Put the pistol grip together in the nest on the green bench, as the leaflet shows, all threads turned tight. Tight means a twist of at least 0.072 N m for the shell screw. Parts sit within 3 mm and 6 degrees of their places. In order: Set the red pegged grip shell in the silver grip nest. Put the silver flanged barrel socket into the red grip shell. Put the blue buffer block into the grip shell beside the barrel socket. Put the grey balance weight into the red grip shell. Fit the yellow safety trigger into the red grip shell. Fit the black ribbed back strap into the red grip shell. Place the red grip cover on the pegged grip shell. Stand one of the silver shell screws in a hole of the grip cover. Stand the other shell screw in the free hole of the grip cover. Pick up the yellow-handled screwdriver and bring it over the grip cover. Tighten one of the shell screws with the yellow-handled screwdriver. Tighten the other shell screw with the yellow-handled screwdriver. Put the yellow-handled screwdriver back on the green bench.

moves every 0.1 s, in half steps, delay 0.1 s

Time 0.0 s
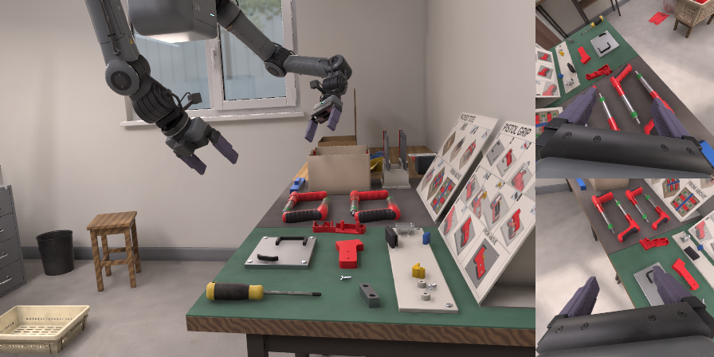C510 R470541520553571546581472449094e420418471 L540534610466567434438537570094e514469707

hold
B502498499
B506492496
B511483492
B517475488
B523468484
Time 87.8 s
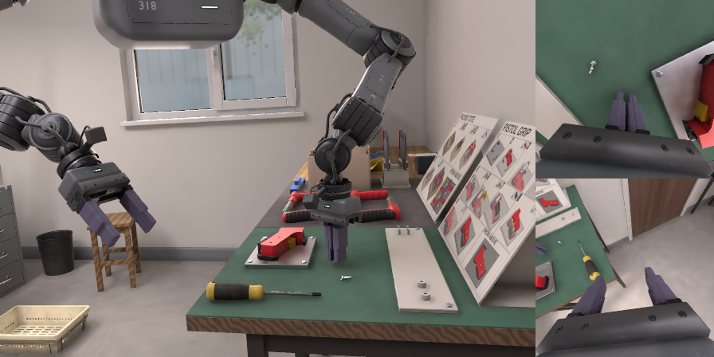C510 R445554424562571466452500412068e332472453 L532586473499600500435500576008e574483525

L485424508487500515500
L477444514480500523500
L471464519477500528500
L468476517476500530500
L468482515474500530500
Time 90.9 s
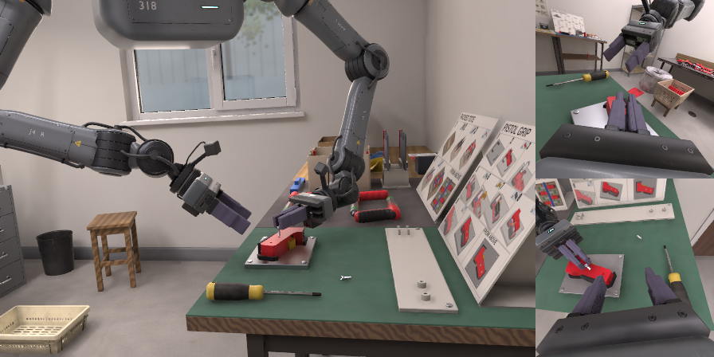C510 R488564469577564502502500400068e359502462 L503572492425513435435498576008e569486564

L500508500
L500508500
hold
hold
hold
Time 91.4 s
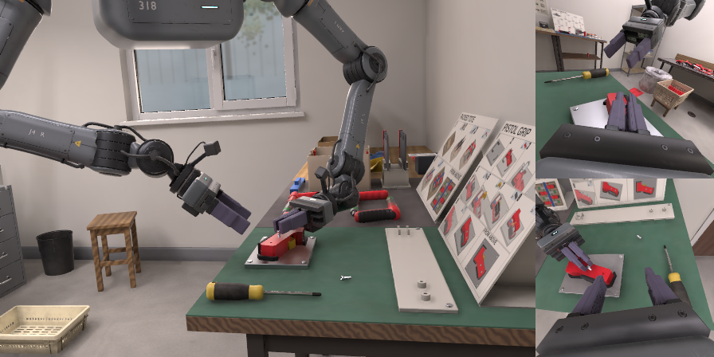C510 R488564469577564502502500400068e359502462 L503574492425513435435497576008e568487564

L500504500
L500508500
L500508500
L500506500
L500504500
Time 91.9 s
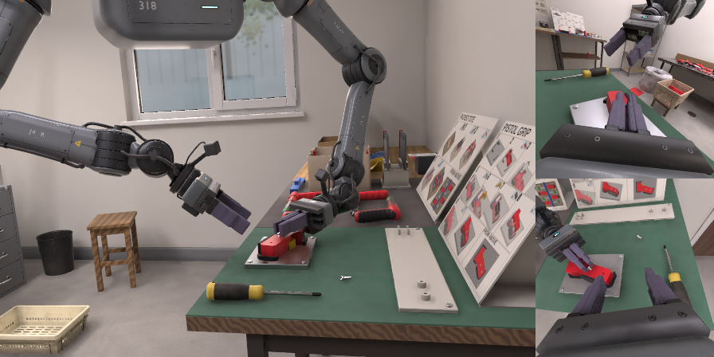C510 R488564469577564502502500400068e359502462 L503575492425513435435498576008e567488563

hold
hold
L500500500500500500510
hold
hold
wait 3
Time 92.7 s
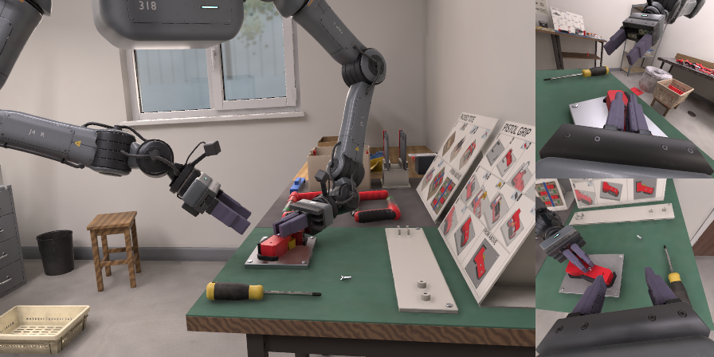C510 R488564469577564502502500400068e359502462 L503576493425513436435497576017e567488563

R499500498 L500496500
R492498485500504500500 L500484500
R485496466500508500500 L502470499
R474496440500516500500 L507454492506502493500
R463494414500522500500 L510446482510504486500
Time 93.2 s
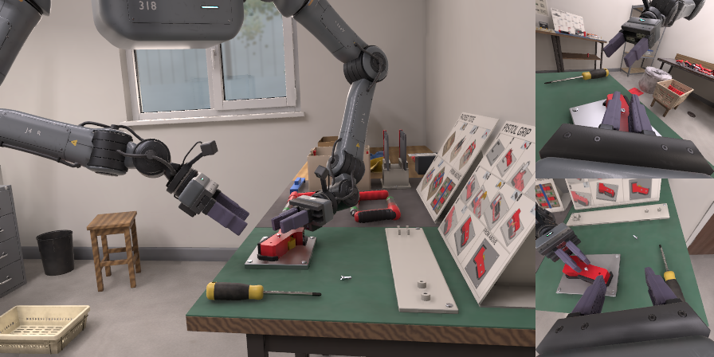C510 R486564465577564499499500400068e358501461 L503572492425514435435497576018e569486564

R459490402500524500500 L514462473517506480500
R455490399500526500500 L516484467520508475500
R453492398500526500500 L519496466521510473500
R453492400500526500500 L521500467521510473500
R453490398500526500500 L521502467521510471500
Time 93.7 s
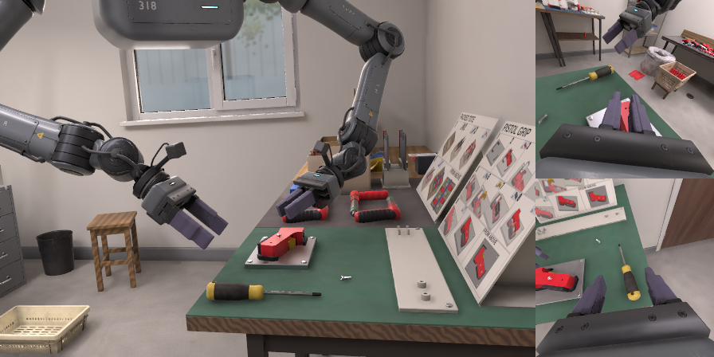C510 R474562439574564482476501403068e349493456 L507564485426538444439498579018e580472562

R453490398500526500500 L521504467519510470500
R455492401498526499500 L521506467519508470500
R457492406498524499500 L522506467519508470509
R460492417499522502500 L522506467519510470500
R468492432499518502500e495494496 L523506465517510470500
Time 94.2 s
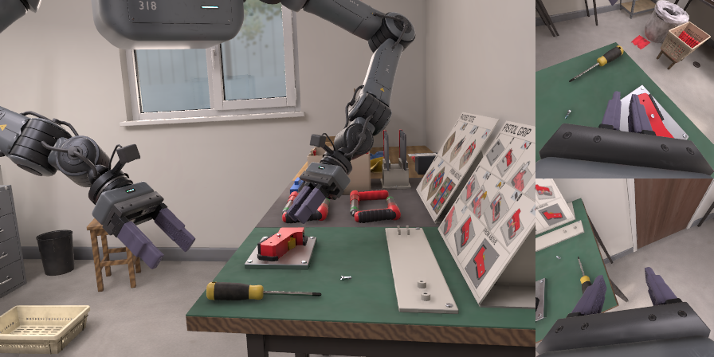C510 R462559412568564464453500412068e344487452 L513565476437567460445498584018e584469554

R478498456500512500500 L522506467517508470500
R486500477500508500500 L524506470517508470500
R495498488 L524506468517508470500
R499498496 L525506466516508469500
L525508466516510467500
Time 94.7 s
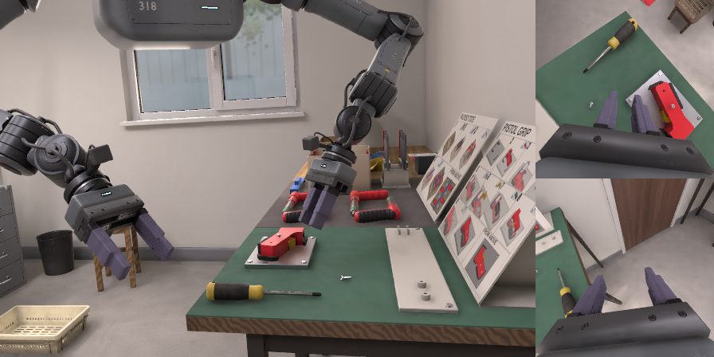C510 R456558401563564457444500417068e343486452 L519567467457588478452499588027e584471539

L524512468516510467500
L525514466514508469500
L527516466514508469500
L524526468514508467500
L522540469514508469500
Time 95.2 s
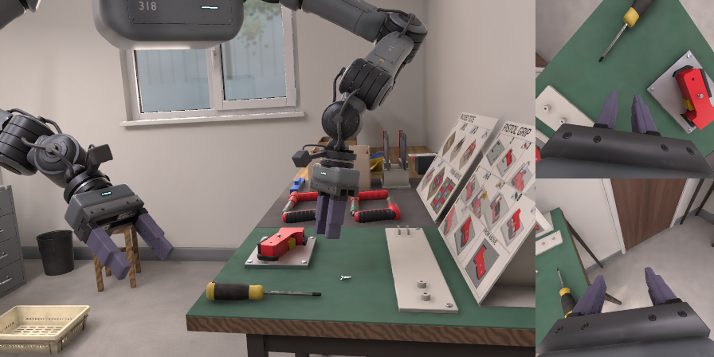C510 R456558401563564457444500417068e343486452 L527570458484599493460500591027e578474518

L514552481508504480500
L506558493
L501548502501500498500
L500528500
R501500498 L499512498
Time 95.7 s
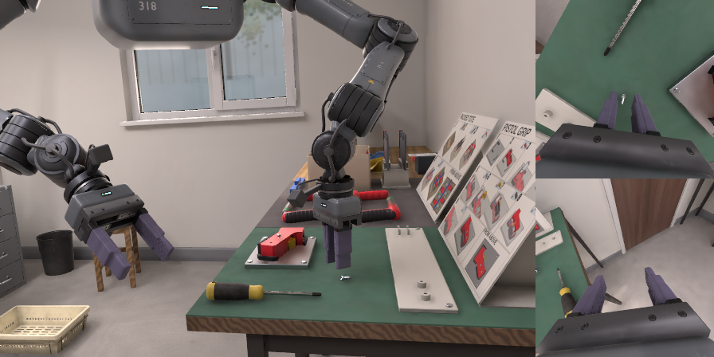C510 R456558401563564457444500417068e343486452 L530583453500600500463500593027e569480506

L500504500
hold
hold
L498510499500496500500
L498522499500494500500
